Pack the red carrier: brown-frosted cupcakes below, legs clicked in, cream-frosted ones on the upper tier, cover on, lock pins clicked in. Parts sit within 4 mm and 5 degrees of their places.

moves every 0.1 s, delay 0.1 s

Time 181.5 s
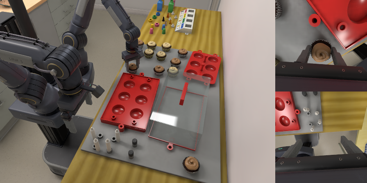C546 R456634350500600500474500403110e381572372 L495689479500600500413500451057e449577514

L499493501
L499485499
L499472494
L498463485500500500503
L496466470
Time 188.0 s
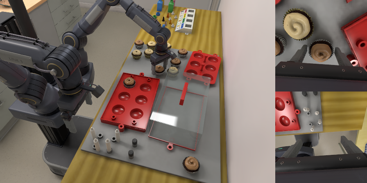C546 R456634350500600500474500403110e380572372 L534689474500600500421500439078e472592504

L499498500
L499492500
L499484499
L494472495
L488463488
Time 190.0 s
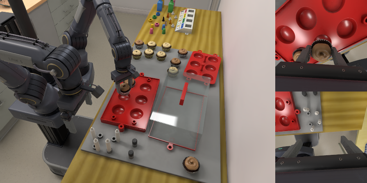C546 R455634349500600500474500403110e381572372 L485678424500600501421501439059e455580484

hold
hold
hold
hold
L499505502
L499511503499500500500
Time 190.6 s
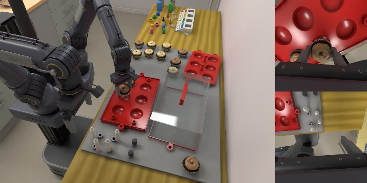C546 R455634350500600500474500403110e380572372 L485680423500600500421500439059e455581483

L500515503
L500516502
L499513501
L499508501500500500516
L499503501
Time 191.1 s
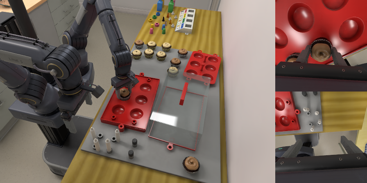C546 R456634350500600500474500403110e380572372 L485687424500600500421500439059e458582481

hold
hold
hold
hold
L500493501
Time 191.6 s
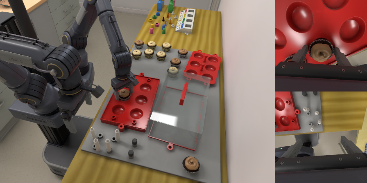C546 R455634350500600500474500403110e380572372 L485688424500600500421500439075e458583481

L500485502
L502474504
L507466508500500500504
L517466517
L527473526
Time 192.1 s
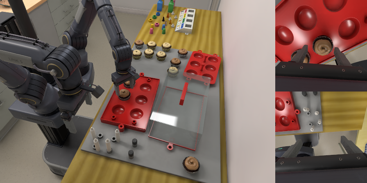C546 R455634349500600500474500403110e380572372 L487679425500600500421500439075e455580485

L534482534
L538490537
L539496537
L539500537
L539503537
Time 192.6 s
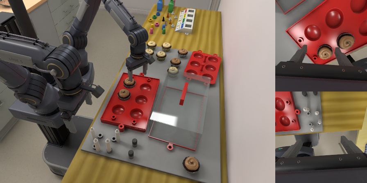C546 R456634350500600500474500403110e381572372 L503670440500600500421500439079e457580496

L539505538
L539505537500501499500
L539505537
L540506538
L539506537
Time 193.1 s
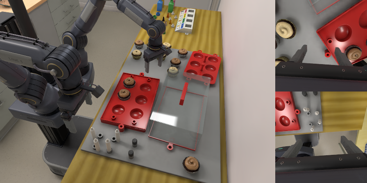C546 R455634350500600500474500403110e380572372 L526672461500600500420500440079e464585501

L539505537
L539505537
L538505536
L538505535
L533504531
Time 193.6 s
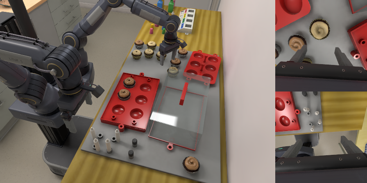C546 R456634350500600500474500403110e380572372 L547676481500600499420500440079e475596505

L528504527
L519503519
L511501512
L505500505
L501499502
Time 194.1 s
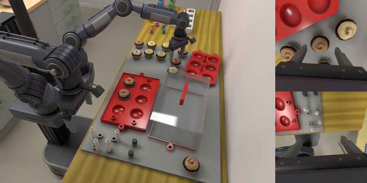C546 R456634350500600500474500403110e380572372 L560678493500600499420500440079e484607506

hold
hold
L499506499
L499514499
L498522499
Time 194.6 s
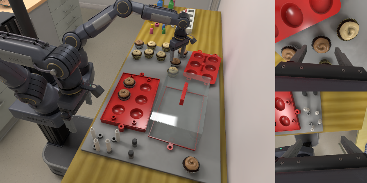C546 R455634350500600500474500403110e380572372 L561680493500600500420500440079e484608506

L498523500
L499519500
L499513500
L499505500
hold
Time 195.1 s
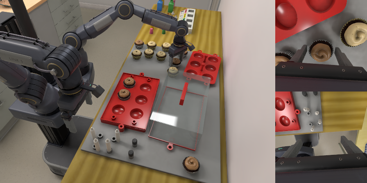C546 R456634350500600500474500403110e380572372 L561689493500600500420500440079e486611506

hold
L499499500500500500480
hold
hold
hold
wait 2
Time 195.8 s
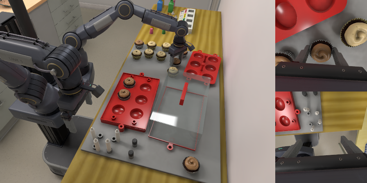C546 R456634350500600500474500403110e380572372 L561689493500600500420500440059e486611506

L499495500
L499488500
L496477497
L491466492
L482462482
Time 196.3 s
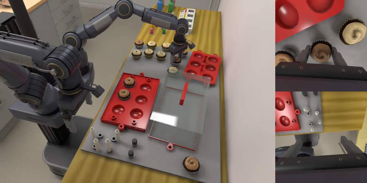C546 R456634350500600500474500403110e380572372 L560685492500600500420500440059e485609506

L474467471
L466476464
L463484460
L461490458
L460495457
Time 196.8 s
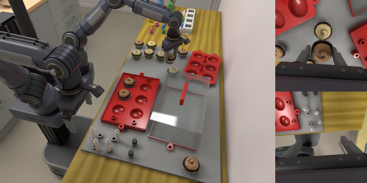C546 R455634350500600500474500403110e380572372 L547670477501600500420500440059e474594503

L461498458
L462501457
L461504457
L462508458
L464513461
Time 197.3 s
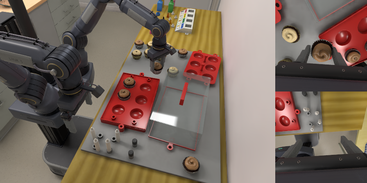C546 R455634350500600500474500403110e380572372 L526670454501600500420501440059e465586497

L471518470
L480520480
L490517490
L496510498
L499504501
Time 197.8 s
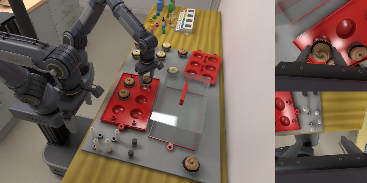C546 R456634350500600500474500403110e380572372 L513679440500600500420500440059e464585490

hold
hold
hold
L499505501
L499511501
L500516501
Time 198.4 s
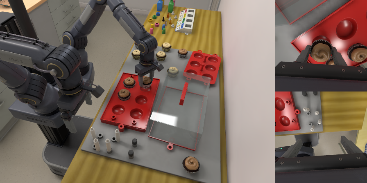C546 R455634350500600500474500403110e380572372 L513681440500600500420500440059e465586490

L500516501500500500500
L499513500
L499508500500500500516
L499503501
hold
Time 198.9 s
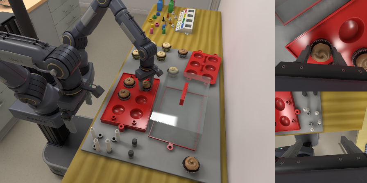C546 R456634350500600500474500403110e380572372 L513688439500600500420500440059e467588488

hold
hold
hold
hold
hold
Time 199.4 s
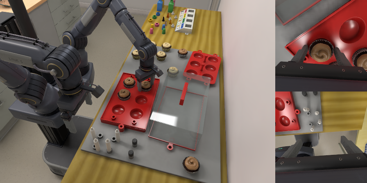C546 R455634350500600500474500403110e380572372 L513688440500600500420500440075e467588488

L500492500
L500483501
L503470505
L508461512500498500504
L517465524499495499500
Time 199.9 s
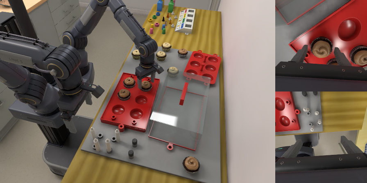C546 R455634350500600500474500403110e380572372 L514682440500600500420500440075e465586490

L526477535497492498500
L533489544497490497500
L536498547497489497500
L536504547497488496500
L536504547497488496500
